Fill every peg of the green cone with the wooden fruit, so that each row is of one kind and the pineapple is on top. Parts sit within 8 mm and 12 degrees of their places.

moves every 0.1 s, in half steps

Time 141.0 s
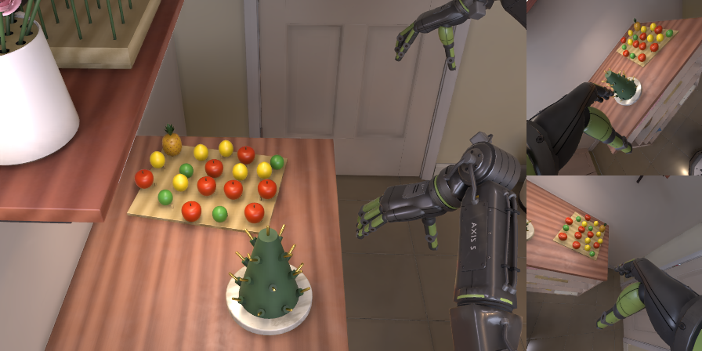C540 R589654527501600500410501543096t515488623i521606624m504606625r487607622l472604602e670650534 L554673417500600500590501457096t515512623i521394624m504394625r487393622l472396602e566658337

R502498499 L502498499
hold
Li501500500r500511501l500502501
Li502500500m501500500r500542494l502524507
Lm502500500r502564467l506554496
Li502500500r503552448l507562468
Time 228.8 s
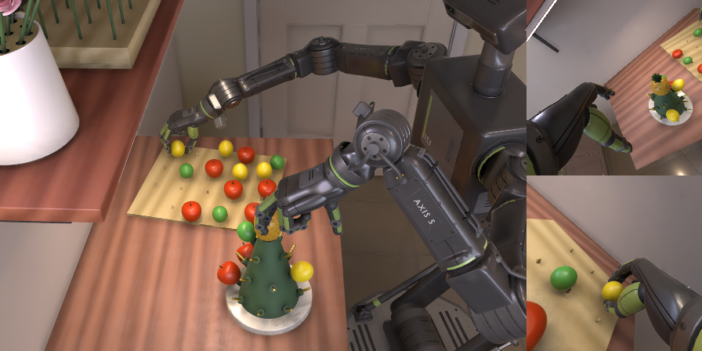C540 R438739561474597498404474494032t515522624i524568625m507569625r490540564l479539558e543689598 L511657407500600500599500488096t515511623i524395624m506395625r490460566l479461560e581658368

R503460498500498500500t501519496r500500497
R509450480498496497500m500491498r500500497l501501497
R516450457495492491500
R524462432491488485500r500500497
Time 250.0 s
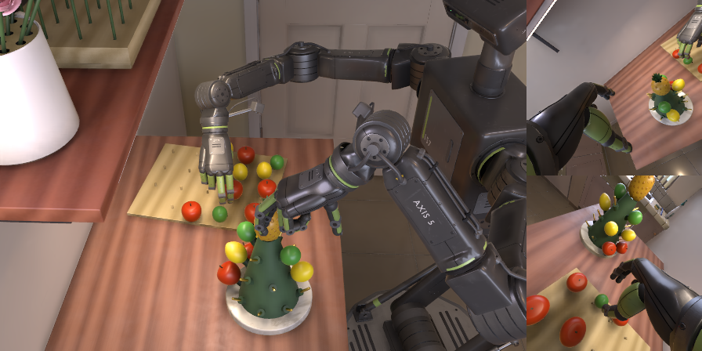C540 R474721497501600499507499400053t514512624i524581625m506581625r490540566l478539560e525680571 L511657407500600500599500488096t515511623i524395624m506395625r490460566l479461560e580658368

R472548500
R487538501501500502500
R497530502
R501514502
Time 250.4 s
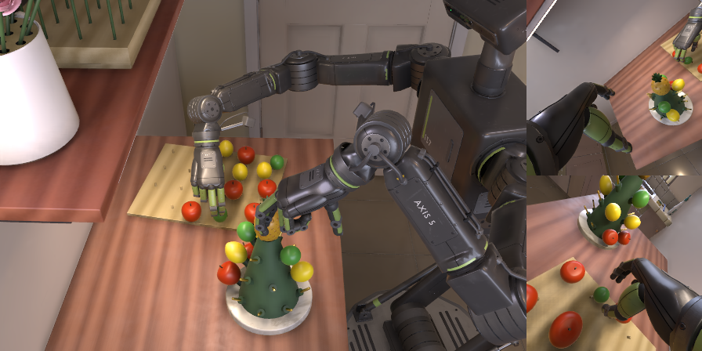C540 R470730497500600500507500400053t514512624i524581625m506581625r490540566l478539560e524683567 L511657407500600500599500488096t515511623i524395624m506395625r490460566l479461560e581658368

R501506502
hold
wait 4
R503498501
hold
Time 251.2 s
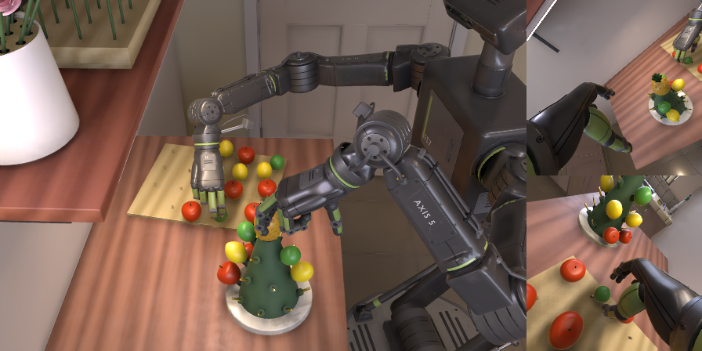C540 R470731497500600500507500400053t514512624i524581625m506581625r490540566l478539560e524683567 L511657407500600500599500488096t515511623i524395624m506395625r490460566l479461560e581658368

R503498501
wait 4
R503500501t501501500i500499500m500499500
R504512502t501505500i500495500m500495500
R505524501
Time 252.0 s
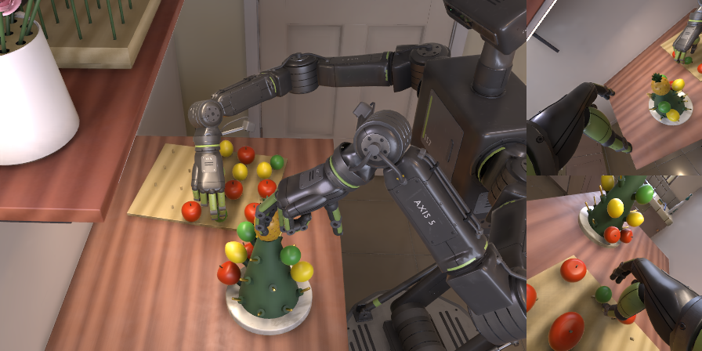C540 R470733496500600500507500400048t515515624i524578625m506578625r490540566l478539560e524684567 L511657407500600500599500488096t515511623i524395624m506395625r490460566l479461560e581658368

R507530503t500505500i500495500m500495500
R504530502t500504500i500495500m500495500
R502522503t500504500i500495500m500495500
R503514501t500504500i500495500m500495500
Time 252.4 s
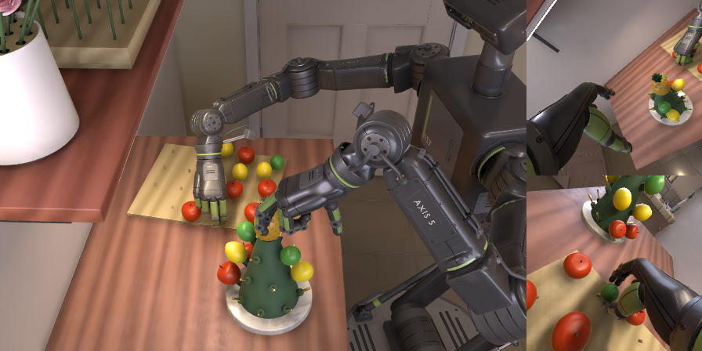C540 R470739497500600500507500400037t515520624i524572625m506572625r490540566l478539560e525687567 L511657407500600500599500488096t515511623i524395624m506395625r490460566l479461560e581658368

R503506501t500504500i500495500m500495500
Rt500504500i500495500m500495500
R502498503t500504500i500495500m500495500
Rt500499500i500500499m500498500
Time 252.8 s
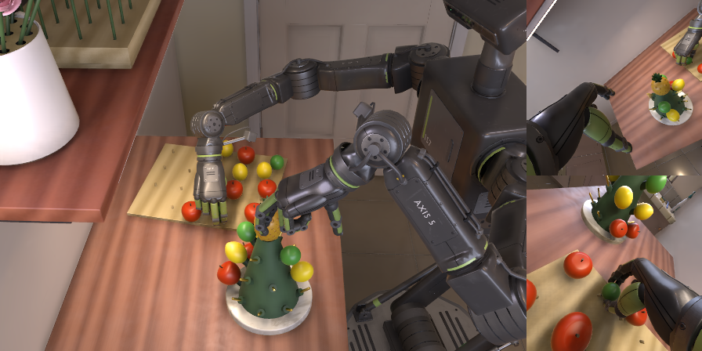C540 R470739496500600500507500400031t515521625i524568626m506567626r490540566l478539560e525688567 L511657407500600500599500488096t515511623i524395624m506395625r490460566l479461560e581658368

Rt500507499i499497499m500497499r500500499l501500499
R501496502t501515497i499494499m500495498r500500497l501500497
R503480501t502521495i499491498m500492497
R504462500r500500497
